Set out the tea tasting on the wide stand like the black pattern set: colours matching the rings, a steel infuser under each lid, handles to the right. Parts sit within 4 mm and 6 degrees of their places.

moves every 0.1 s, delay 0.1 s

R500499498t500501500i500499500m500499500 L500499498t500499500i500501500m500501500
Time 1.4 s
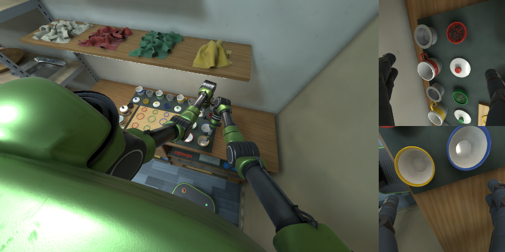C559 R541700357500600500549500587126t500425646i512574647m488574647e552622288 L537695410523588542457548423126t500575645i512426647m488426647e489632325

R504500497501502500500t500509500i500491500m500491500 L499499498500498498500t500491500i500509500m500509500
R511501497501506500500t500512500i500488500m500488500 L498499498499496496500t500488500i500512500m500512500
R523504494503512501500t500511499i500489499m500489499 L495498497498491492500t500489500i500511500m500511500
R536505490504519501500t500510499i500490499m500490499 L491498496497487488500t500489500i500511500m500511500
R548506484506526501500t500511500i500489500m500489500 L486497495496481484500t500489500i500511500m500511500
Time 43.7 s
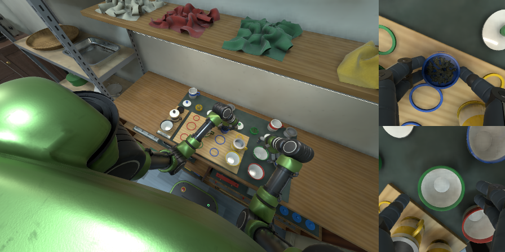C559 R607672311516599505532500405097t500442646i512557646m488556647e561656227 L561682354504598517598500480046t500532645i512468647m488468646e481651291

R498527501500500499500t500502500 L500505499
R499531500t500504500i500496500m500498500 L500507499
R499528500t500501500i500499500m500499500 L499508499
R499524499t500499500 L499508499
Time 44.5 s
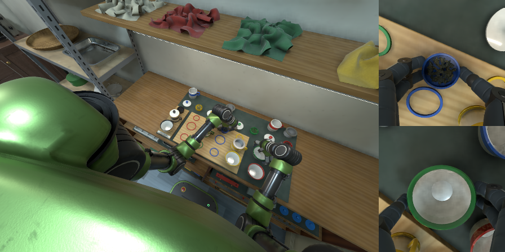C559 R607685311517598505532500405092t500445646i512553646m488554647e559656223 L561685354504599517598500480046t500532645i512468647m488468646e480652291

hold
R499499500t500505500i500494500m500496500 Lt500493499i500506499m500506499
L499500500500501500500t500499500i500501500m500501500
R499499501m500496500 Lt500501500i500498500m500498500
Rt500505500i500494500m500496500 L499500500500500500500t500503500i500497500m500497500
Rt500505500i500494500m500496500 Lt500503500i500496500m500496500
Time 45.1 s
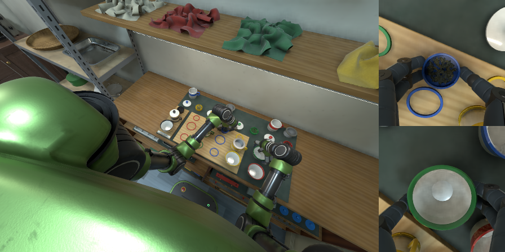C559 R607685312517598505532500405083t500449646i512549646m488551647e558656223 L561685354504599517598500479049t500533645i512467647m488467646e480652291

Rt500505500i500495500m500496500 L499499499t500507500i500493500m500494500
Rt500500499i500501500m500496500 L499495499
R499498499t500499500i500501500m500495500 L499490499
R498490499 L499484500
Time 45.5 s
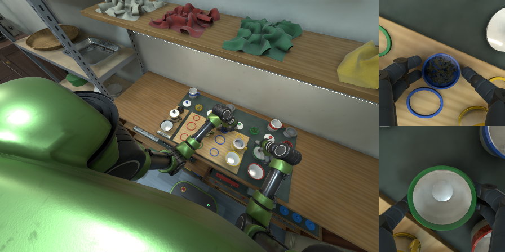C559 R607685312517598505532500405076t500453645i512546646m488546647e559656223 L561685354503599517598500480061t500539645i512461647m488462646e480652291

R497478499m500495500 L497481502
R489461501500499500500t500504500i500498500m500499500 L493482508500498500500
R479447503500497500500t500510500i500494500m500496500 L487485514500497500500
R460443506500492500500t500515499i500490500m500492499 L480489523500494500500
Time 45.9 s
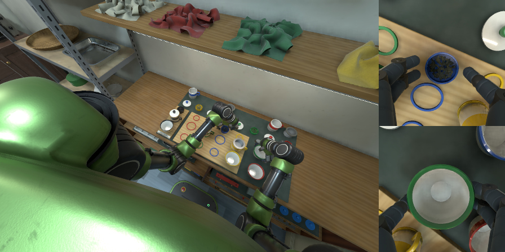C559 R606680312517598506532500405077t500451645i512546646m488543647e559656224 L560681355504598517598500480064t500541645i512460647m488461646e481651292

R443447509500488500500t500515499i500488500m500489499 L473492530500492500500
R429459512500483500500i500487500m500488499 L468494536500489500500
R420471513500480500500i500487499m500488499 L465495540500488500500
R416482514500477501500t500514499 L464496542500486500500
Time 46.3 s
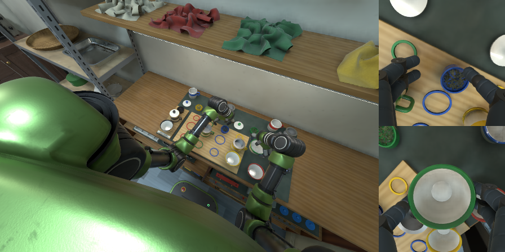C559 R592664315517598507542500409073t500455645i512546647m488544647e560656228 L554678363502599517599500488064t500541645i512460647m488461646e480651295

R414490514500475501500 L464497543501485500500
R413495515500473501500 L463498543501484500500
R413499515500473500500 L463499543501484501500
R412502515500473500500 L463499543500484501500
